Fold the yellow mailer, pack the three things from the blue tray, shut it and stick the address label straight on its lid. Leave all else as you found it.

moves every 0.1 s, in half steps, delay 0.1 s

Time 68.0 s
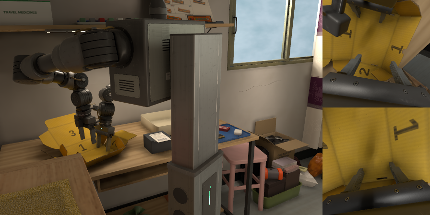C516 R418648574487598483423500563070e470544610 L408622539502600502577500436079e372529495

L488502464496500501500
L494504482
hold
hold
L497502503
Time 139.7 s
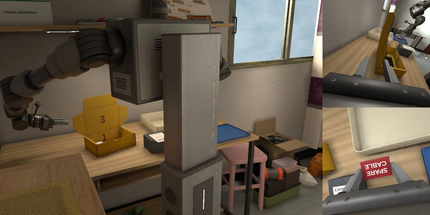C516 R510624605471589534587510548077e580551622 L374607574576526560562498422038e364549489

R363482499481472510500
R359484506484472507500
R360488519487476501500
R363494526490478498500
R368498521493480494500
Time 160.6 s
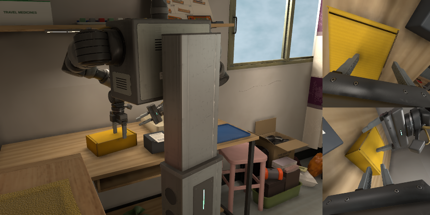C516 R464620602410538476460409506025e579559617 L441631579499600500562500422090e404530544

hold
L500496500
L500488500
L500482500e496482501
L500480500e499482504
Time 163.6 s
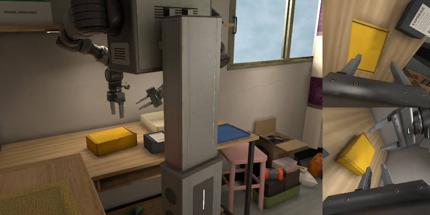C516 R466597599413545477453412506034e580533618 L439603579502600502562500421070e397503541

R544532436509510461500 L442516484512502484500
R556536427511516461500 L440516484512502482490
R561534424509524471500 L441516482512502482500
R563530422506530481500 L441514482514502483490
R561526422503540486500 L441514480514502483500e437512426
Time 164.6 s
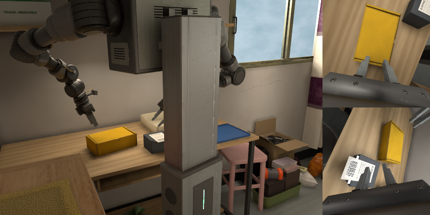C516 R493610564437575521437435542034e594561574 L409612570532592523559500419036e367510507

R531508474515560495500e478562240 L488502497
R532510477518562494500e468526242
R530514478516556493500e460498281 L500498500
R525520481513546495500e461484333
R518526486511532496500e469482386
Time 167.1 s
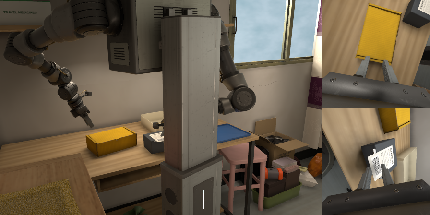C516 R500628560469571564468429563005e582568512 L406612569534591525559500419036e366511505

R496488507
R497494503
hold
hold
hold
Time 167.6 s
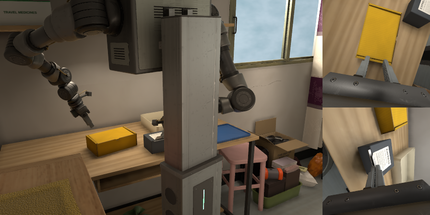C516 R500626561469571564468429563000e581568512 L406612569534591525559500419036e366511505

hold
R500496500
R500490502
R497478505
R496468509
R493456513
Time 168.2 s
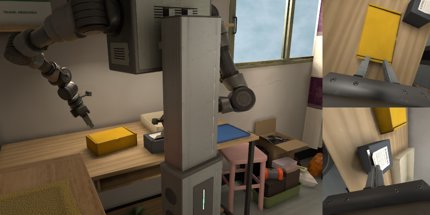C516 R499623562469571563468429563000e581568511 L406612569534591525559500419036e366511505

R490444516e487494474
R486434517501498502500e480490461
R482432514502492500500
R465438510506482501500
R446446510509468504500
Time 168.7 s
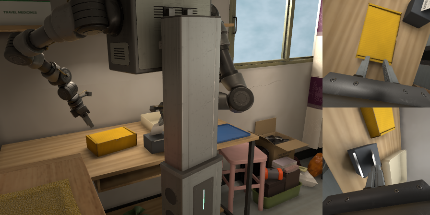C516 R495607565466570563466429561000e576567505 L406612569534590525559500419036e366511505

R424458507511452505500
R411468502511440505500
R406476499513432505500
R406480499512426503500
R409488502510426500500
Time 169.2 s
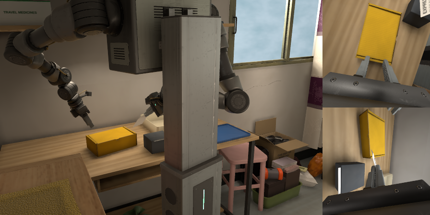C516 R473597566435562544445422530000e579574532 L406612569534590525559500419036e366511505

R416494507507432497500
R427504514502440499500
R433514521499446498500
R434522530495448495500
R428528543492446492500
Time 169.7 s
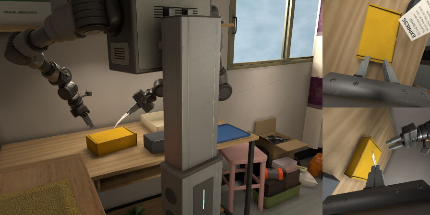C516 R452597569421561507439421492000e567564591 L406612569534591525559500419036e366511505

R428532553491446488500 L500504498
R429530559491444486500 L503512503
R438526555493448484500 L507522506500502500500
R450520546497458485500 L510530509
R464516531498468489500 L511532507500502500500
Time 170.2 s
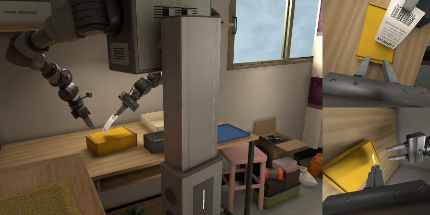C516 R434605583434568468440427467000e538548612 L407615570535591525558500418036e368514507

R478514515499482494500 L509528504
R489510504501492496500 L505518503
L504508501
hold
L500500500
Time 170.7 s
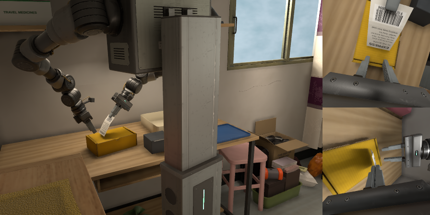C516 R429607586442571460442429460000e530545614 L409621571535591524557500418036e370517509

hold
R500502500
R500508500
R500514500
R500514500 L502500500
R500514500 L503500503500502500500
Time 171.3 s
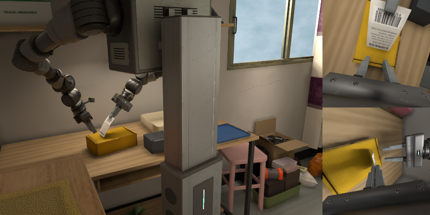C516 R429609586442571460442429460000e530546613 L409621571535591525557500418036e370517509

R504516501 L507500506
R507518504 L512500509
R514522509 L518502512
R518524512 L523506516
R520528513 L530510519
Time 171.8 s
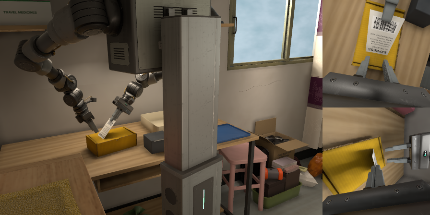C516 R431614587442571460442429460000e531548612 L412621574535591524557500418036e373518512

R518530510 L536516521e527512527
R514532509 L536524523e532516530
R510532509 L532526522
R509530506 L525524518
R505526503 L518520512
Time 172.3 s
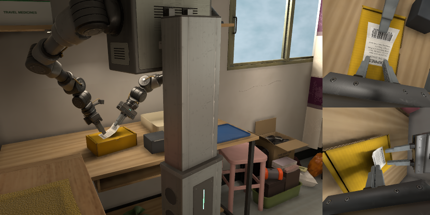C516 R435622590442571460442429460000e532550610 L420627579535591524557500418036e381523518

R502520500 L509516506
R500512498 L505510503
L500510500
R502502500 L500508498
L500506498
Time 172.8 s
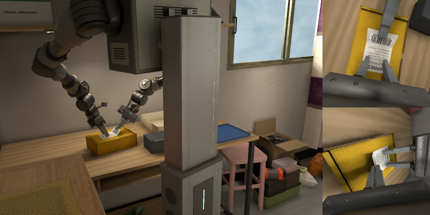C516 R435626590442571460442429460000e532551609 L422630581535590524557500418036e383526519

hold
hold
R501496502500500500520
R503490503
R510488509
R518492512
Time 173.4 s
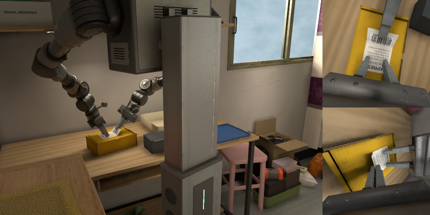C516 R436625590441571461442429459017e533550610 L422630581535590525557501418036e383526519

R521496515
R523496516499500498490 L500504498
R510492509 L500494498
R494492499500500500480 L506484501
R478504487 L518480512
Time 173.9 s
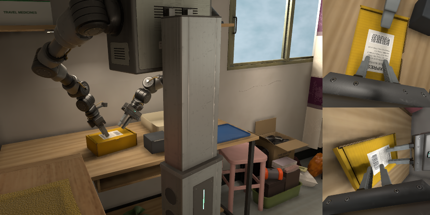C516 R440623593442571460441430460005e536549612 L423629581535591524557500418036e382525519

R470518479 L528486519
R475526482 L534498522
R486524489 L530510521
R493520494 L520516513
R498514500 L509514504
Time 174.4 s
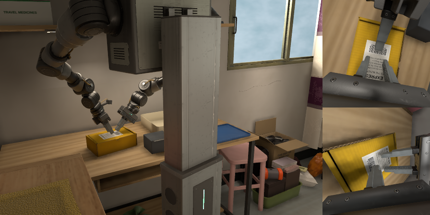C516 R435628589442571460442430460000e530551608 L430628586535591524557500418036e388526524

R500510500 L502510500
R499508498 L500508500
L500506500
hold
hold
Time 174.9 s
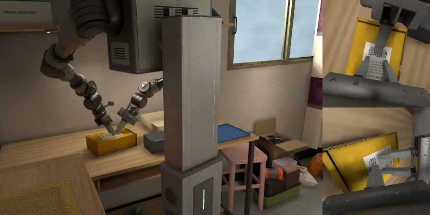C516 R435630590442571461442429460000e529552608 L430630586535591525557501418036e389527524

R500498500 L498498500
R506488501500500500510 L495488495500500500503
R517464508500500500508 L485464486
R534440514500500500534 L473440475500500500520e449452480
R557428528 L455428457e431440461
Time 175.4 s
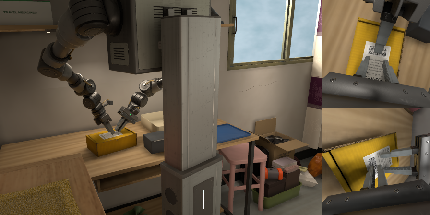C516 R437625591442571461442430460006e536549611 L428625584534591525557501418046e382522521

R578430535498498500540 L440430441498500500519e423442441
R597438543498498500540 L423438425e421446424
R608446548500500500540 L415448417500500498510e424446412
R610452550500500500527 L413454416
R604456547 L420458420
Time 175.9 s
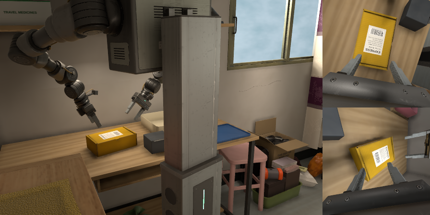C516 R461608602442571461441430459075e562538620 L409609566535590525557501418080e362507501

R578468535 L440468439
R552480522 L460480460
R524490512 L479492483
R507498506
hold
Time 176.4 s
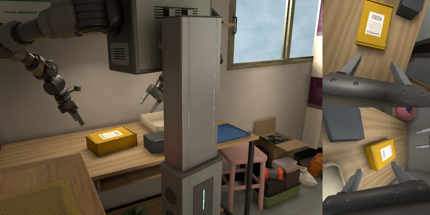C516 R476601609442571460442430459080e573532621 L398602554535590525557501418080e357502489

L500500500
hold
hold
L500498500
R500500500 L500498500
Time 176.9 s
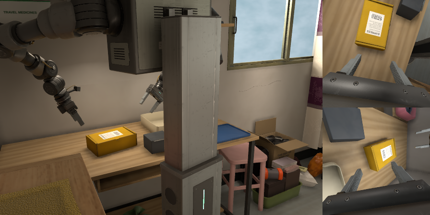C516 R476602609442571460442430459080e573532621 L397602554535590525557500418080e357502489

hold
hold
hold
hold
hold
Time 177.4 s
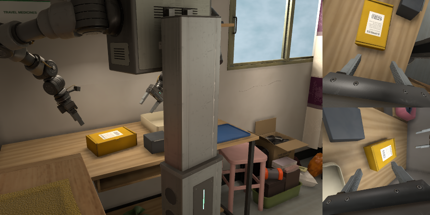C516 R476602609442571460442430459080e573532621 L397602554535590525557500418080e357502489

hold
hold
hold
hold
hold
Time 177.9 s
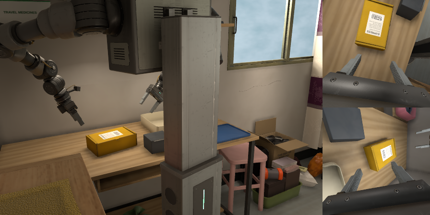C516 R476602609442571460442430459080e573532621 L397602554535590525557500418080e357502489

done
